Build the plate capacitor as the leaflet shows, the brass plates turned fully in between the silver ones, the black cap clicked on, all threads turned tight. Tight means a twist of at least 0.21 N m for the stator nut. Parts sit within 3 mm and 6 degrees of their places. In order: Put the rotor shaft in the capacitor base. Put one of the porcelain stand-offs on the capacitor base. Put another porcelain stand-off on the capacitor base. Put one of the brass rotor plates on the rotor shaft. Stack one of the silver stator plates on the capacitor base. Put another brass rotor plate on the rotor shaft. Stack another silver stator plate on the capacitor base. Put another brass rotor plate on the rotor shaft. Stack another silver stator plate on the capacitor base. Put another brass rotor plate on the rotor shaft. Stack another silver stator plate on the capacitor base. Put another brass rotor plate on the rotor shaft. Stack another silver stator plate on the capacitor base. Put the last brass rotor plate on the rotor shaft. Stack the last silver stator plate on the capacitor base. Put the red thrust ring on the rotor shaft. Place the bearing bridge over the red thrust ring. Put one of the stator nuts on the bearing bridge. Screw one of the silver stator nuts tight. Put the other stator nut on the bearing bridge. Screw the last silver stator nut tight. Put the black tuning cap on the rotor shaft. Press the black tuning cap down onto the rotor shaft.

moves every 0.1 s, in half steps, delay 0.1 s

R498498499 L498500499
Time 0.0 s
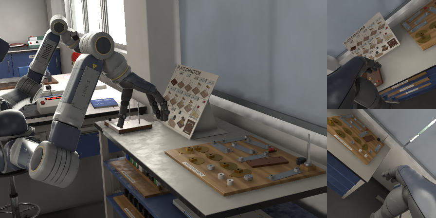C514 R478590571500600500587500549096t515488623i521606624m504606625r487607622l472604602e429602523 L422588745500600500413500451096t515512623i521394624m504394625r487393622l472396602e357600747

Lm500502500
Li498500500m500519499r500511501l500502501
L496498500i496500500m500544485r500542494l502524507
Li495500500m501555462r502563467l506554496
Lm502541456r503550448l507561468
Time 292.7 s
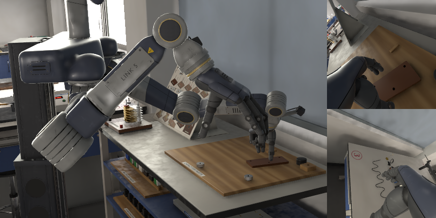C514 R527578492500600500597500475096t515488623i521606624m504606625r487607622l472604602e442576486 L582654675500600500520501402074t515497624i523408626m506409625r490460566l478461559e512608671

hold
hold
hold
hold
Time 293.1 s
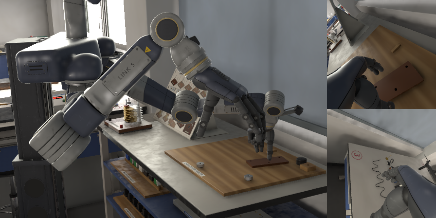C514 R527578492500600500597500475096t515488623i521606624m504606625r487607622l472604602e442576486 L581654675500600500520500402074t515497624i523408626m506409625r490460566l478461559e511608671

hold
hold
hold
L506512511
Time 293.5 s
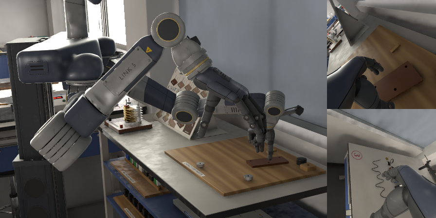C514 R527578492500600500597500475096t515488623i521606624m504606625r487607622l472604602e442576486 L581653675500600500520500402074t515497624i523408626m506409625r490460566l478461559e511608671

L513526521502498501500
L510534517
L503532508
L498518504
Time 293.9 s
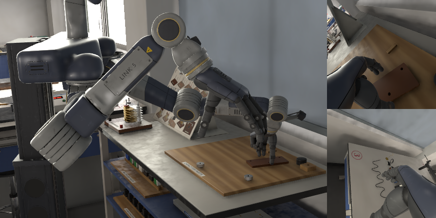C514 R527578492500600500597500475096t515488623i521606624m504606625r487607622l472604602e442576486 L583659678499600501521501402074t515497624i523408626m506409625r490460566l478461559e513605669

L497506503
hold
hold
hold
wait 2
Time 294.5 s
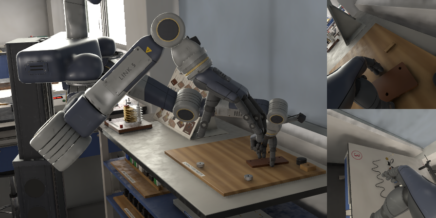C514 R527578492500600500597500475096t515488623i521606624m504606625r487607622l472604602e442576486 L584661679500600501521501402074t515498624i523408626m506409625r490460566l478461559e513605668

Lt500494500i500503500m500505500
L497502501
Li500503500
Lt500494500i500503500m500505500
Lt500494500i500503500m500505500
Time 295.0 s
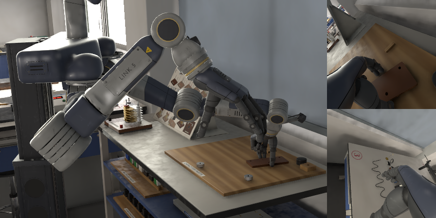C514 R527578492500600500597500475096t515488623i521606624m504606625r487607622l472604602e442576486 L584661678500600501521501402068t515495624i523411626m506413625r490460566l478461559e513605668

Li500503500m500505500
Lt500494500i500503500m500505500
Lt500494500i501504500m500505500
Lt500494500m500505500
Lt500499501i500504500m500500499
Li500505500m500499500
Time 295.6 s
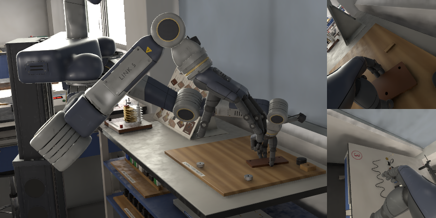C514 R527578492500600500597500475096t515488623i521606624m504606625r487607622l472604602e442576486 L584661678500600501521501402060t515493624i524417626m506418625r490460566l478461559e513605668

Lt500499500
Lt501497500i500500499m500501500
Lt501492500i499502500m500504500r500499498l501500499
Lt501490500r500500497l501500497
Li500504500
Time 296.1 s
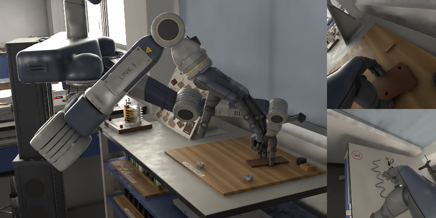C514 R527578492500600500597500475096t515488623i521606624m504606625r487607622l472604602e443576486 L584661678500600501521501402060t515493624i524418625m506418625r490460565l479461559e513605668

Lm500504499r500500497l500500497
Lr500500497
Lr500500497l500500498
L497494503r500500497l500499498
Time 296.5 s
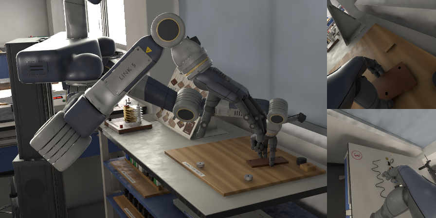C514 R527578492500600500597500475096t515488623i521606624m504606625r487607622l472604602e442576486 L584661678500600501521501402058t515492624i524419626m506419625r490460561l479461555e513605668

L497478503
L497452503
L495430502r499499499l500499498
L495410502
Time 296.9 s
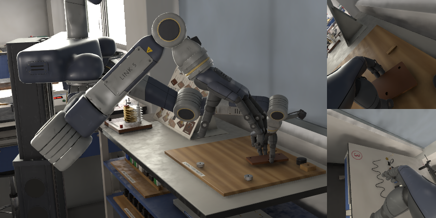C514 R527578492500600500597500475096t515488623i521606624m504606625r487607622l472604602e442576486 L584656678500600501521501402058t515492625i524419626m506419625r491460559l479460553e513605670

L497398503
L499408502r500498499
L497438501
L497458501
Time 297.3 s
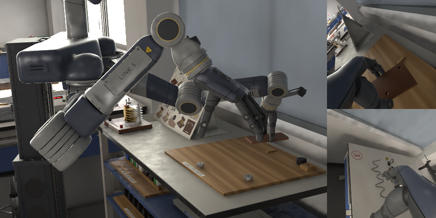C514 R527578492500600500597500475096t515488623i521606624m504606625r487607622l472604602e442576486 L584636678500600501521501402058t515492625i524419626m506419625r490459558l478459552e515599672

L499464502e508460521
L499464502e512438538
L496462505e509430541
L496458505e507428529
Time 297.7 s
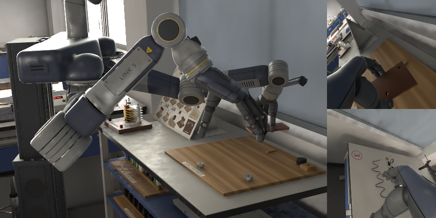C514 R527578492500600500597500475096t515488623i521606624m504606625r487607622l472604602e442576486 L584628678500600502521502402058t515492625i524419626m506419625r490458557l478459552e517591676

L497456503e504436517
L497472503e502464505
Le500488500
hold
